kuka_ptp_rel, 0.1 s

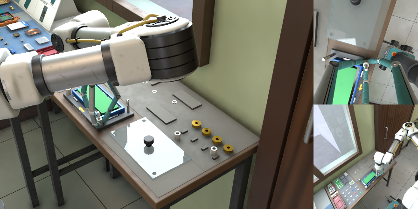R joints 112 31 -111 140 88 -72 -64, 392 -27 27, 0 0 -100, -99 16 0, 14, tips 0 -13 199, 12 7 199, -11 7 199. Torso joints 266. Base. Camera 42 -926 782, 42 69 -59, 86 -51 1

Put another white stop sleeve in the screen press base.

GRIP(16.3)
SET_index({index_x 1.0, index_y 0.6, index_z 0.2})
SET_middle({middle_x -1.1, middle_y 0.2, middle_z 0.1})
